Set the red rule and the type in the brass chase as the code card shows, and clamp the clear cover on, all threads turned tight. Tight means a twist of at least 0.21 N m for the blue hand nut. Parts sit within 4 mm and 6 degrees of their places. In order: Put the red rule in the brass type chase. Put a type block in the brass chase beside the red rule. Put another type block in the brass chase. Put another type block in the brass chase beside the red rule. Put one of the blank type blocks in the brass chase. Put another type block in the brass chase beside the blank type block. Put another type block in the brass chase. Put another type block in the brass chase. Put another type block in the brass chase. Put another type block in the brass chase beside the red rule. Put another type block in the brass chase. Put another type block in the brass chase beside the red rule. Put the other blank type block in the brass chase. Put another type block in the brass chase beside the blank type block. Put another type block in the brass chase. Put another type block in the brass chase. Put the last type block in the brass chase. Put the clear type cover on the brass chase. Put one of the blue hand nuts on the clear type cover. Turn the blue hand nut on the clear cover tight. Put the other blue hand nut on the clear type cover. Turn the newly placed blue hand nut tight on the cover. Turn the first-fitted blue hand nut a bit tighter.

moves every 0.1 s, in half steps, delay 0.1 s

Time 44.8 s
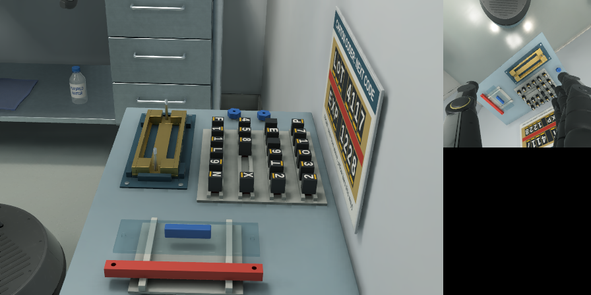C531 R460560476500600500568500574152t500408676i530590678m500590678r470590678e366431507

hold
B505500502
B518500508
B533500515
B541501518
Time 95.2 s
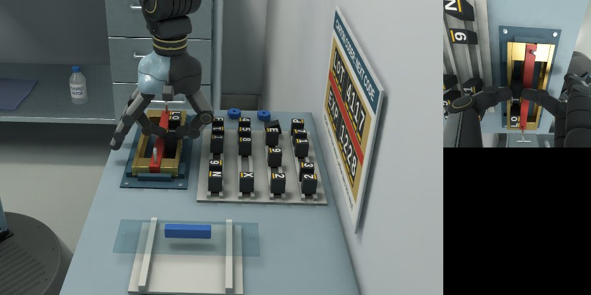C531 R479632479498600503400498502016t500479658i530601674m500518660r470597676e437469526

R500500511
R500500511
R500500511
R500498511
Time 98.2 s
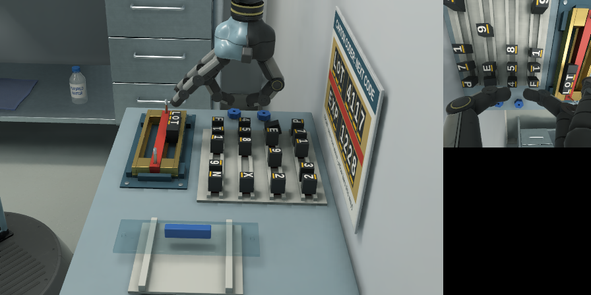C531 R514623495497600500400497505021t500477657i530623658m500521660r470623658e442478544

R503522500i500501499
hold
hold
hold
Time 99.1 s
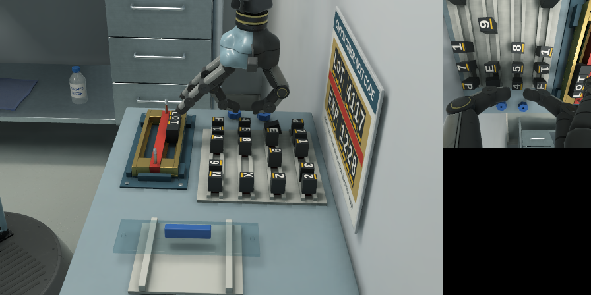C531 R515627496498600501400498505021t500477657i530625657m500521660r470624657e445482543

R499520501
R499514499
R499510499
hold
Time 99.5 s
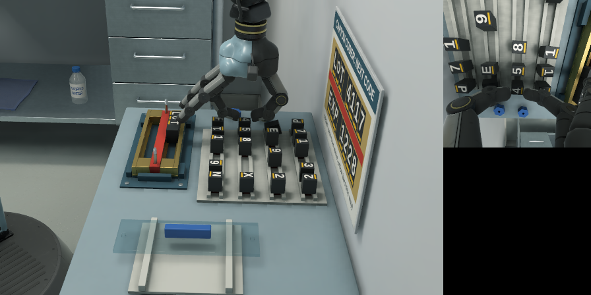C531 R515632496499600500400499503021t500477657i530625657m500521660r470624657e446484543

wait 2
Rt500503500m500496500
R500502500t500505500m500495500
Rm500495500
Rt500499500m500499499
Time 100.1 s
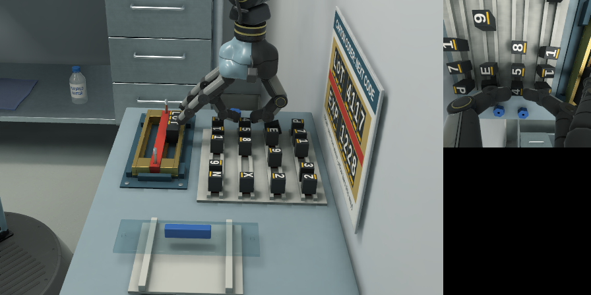C531 R515633496499600500400499503017t500478658i530625657m500519660r470624657e446485543

Rt500501499i500498502m500496498r500499502
R499498499t500502498i500495504m500494497r500496504
R499480499i500493506m500495498r500493506
R497458497i500492506m500495498r500493506
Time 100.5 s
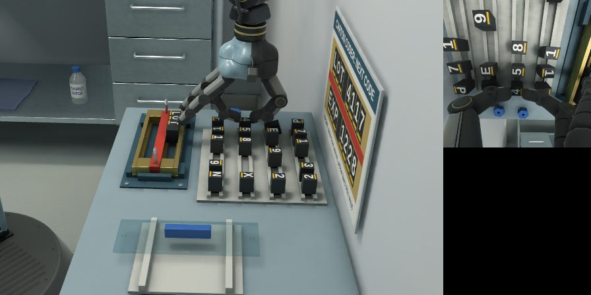C531 R515632496499600500400499503017t500478658i530622659m500518660r470622659e446485543

R482432493t500504499i500492506m500494498r500492506
R461420485500500503500t500504498i500492506m500493497r500492506
R428442472500500506500t500505498i500492505r500492506
R403476460500498508500t500506497i500492505m500492496r500492505
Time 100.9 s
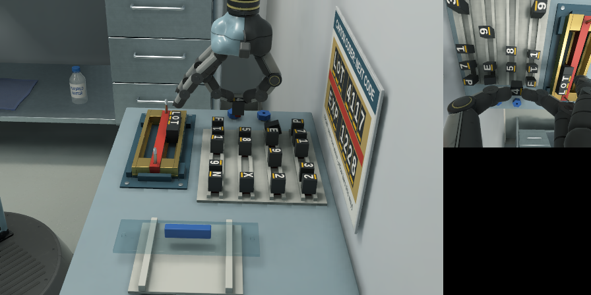C531 R510618494498600500400498503016t500478658i530613666m500518660r470613666e441475544

R392496454501498510500i500492505r500492505
R395500457501500510500i500492505r500493504
R409508463500500508500i500492504r500492504
R427518470i500492504
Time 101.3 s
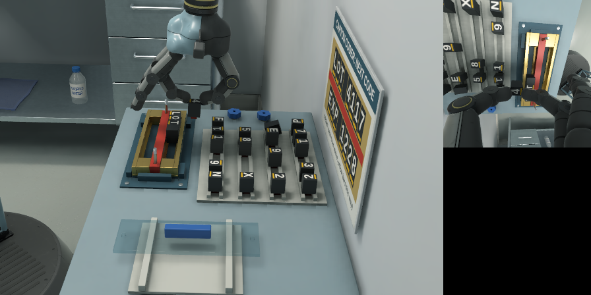C531 R488617485493600500400493502016t500478658i530603672m500518660r470604672e434466539

R458526482498500504500i500493504r500494503
R482530493m500492497r500494503
R497522500
hold
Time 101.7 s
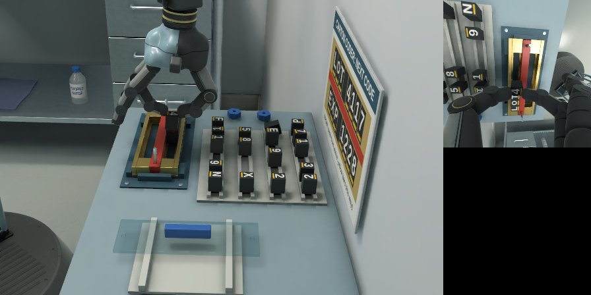C531 R480623482490600500400490502016t500478658i530596676m500518660r470597675e434466536

hold
hold
R501502501501500501500
R500506500501500504500
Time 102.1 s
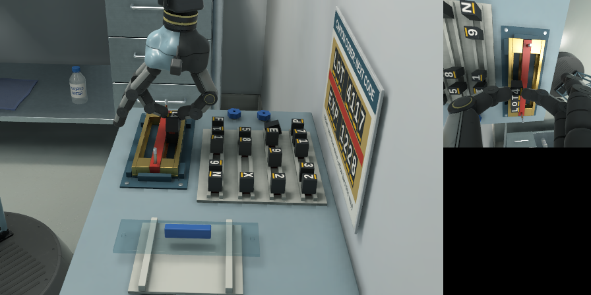C531 R480623482490600500401490502016t500479658i530595676m500518661r470595676e435467536

R500508500501500507500
R500512500500500508500
R501512499500498508500
R500512500
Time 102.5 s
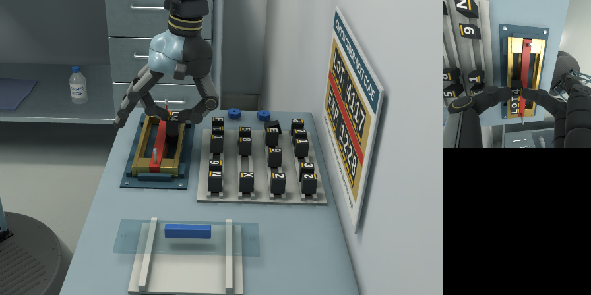C531 R480625482485599500401485502016t500479658i530595676m500518661r470595676e437470537

R500510500
R499510499
R499510499
R501510499
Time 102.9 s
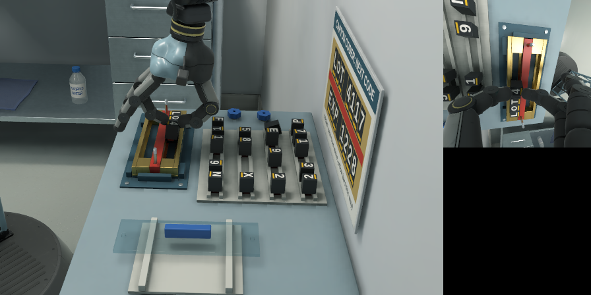C531 R480627481484599500401484501016t500479658i530595676m500518661r470595676e439472537

R501506501
R501504501
R499506501500500494500
R497508500500500489500
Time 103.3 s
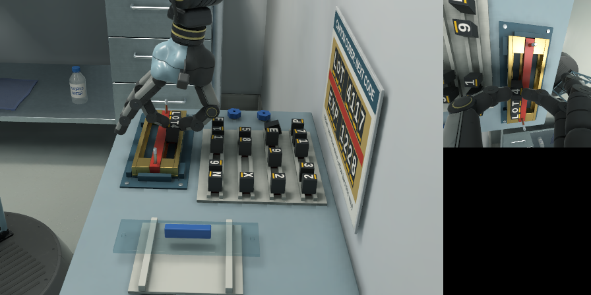C531 R480629482484599500401484501016t500479658i530595676m500518661r470595676e440473537

R494510497500500486500
R494510497502500487500
R496512498504500490500
R497510503506502494500
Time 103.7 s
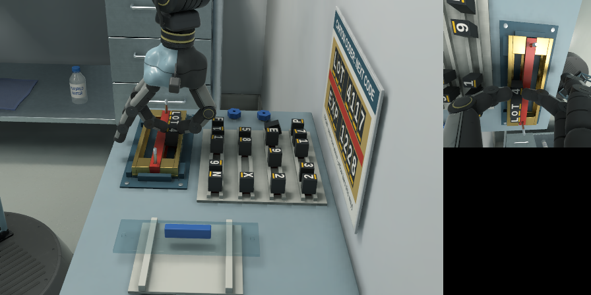C531 R480631481493600501400493501016t500479658i530595676m500518661r470595676e438470533

R498506504
R501502504
hold
hold
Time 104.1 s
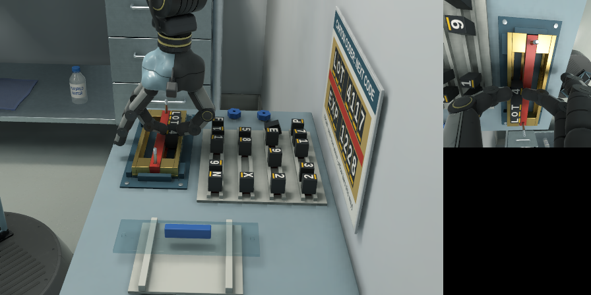C531 R480632482495600503400494502016t500479658i530595676m500518661r470595676e437470530

hold
Rt500502499m500496498
R500498500t500499500m500499500
R500496500m500501500
R500490500t500499500
R500468500t500498500m500502500
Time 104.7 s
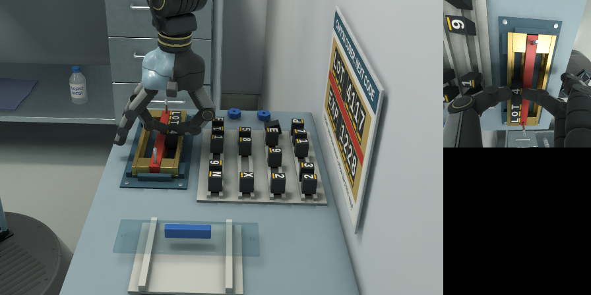C531 R480632482494600503400494502017t500478658i530595676m500518661r470595676e437470530

R510448502t500497500i500505497m500504500r500505497
R548446509500498497500t500498500i500517491m500503499r500517491
R586462517497498494500t500499500i500519489r500517491
R600486521496498496500i500518489m500500499r500516490
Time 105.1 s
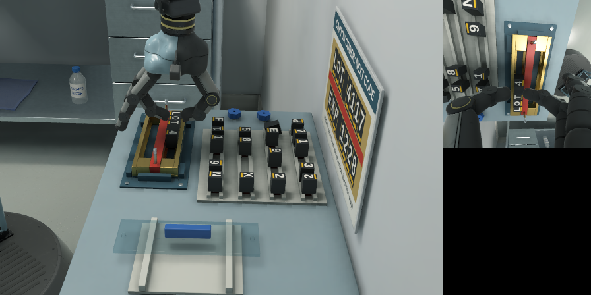C531 R483623483496600503400496501022t500476658i530600674m500521661r470600674e434466532

R587506519496498496500i500511492r500513490
R554524510i500511491r500511491
R524530505r500509492
R506522500500500497500r500506495
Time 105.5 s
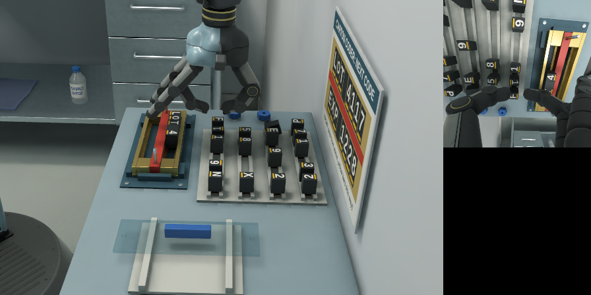C531 R501623486498600501400498500022t500476658i530620662m500522660r470619662e439472537

Ri500505496
hold
Ri500503497
R500502500
